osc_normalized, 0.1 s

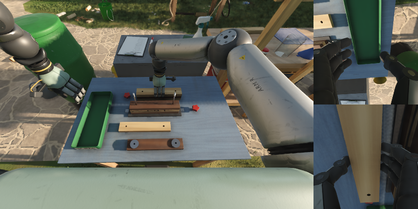R 628 -13 66, 0 0 -100, -100 -2 0, 53, tips 0 -37 145, 23 34 147, 0 34 147, -23 34 146. L 441 376 253, 0 0 -100, 15 99 0, 54, tips 0 37 145, 23 -35 147, 0 -35 147, -23 -35 147. Base. Head 0 56. Camera 127 3 656, 56 0 -83, 0 -100 0

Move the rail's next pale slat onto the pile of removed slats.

[0.000, 0.000, 0.000, 0.000, 0.000, 0.000, 0.14, 0.000, -0.011, -0.005, 0.000, 0.008, 0.001, 0.000, 0.008, 0.001, 0.000, 0.008, 0.001, 0.000, 0.000, 0.000, 0.000, 0.000, 0.000, 0.14, 0.000, 0.000, 0.000, 0.000, 0.000, 0.000, 0.000, 0.000, 0.000, 0.000, 0.000, 0.000, 0.000, 0.000, 0.000, 0.000, 0.000]
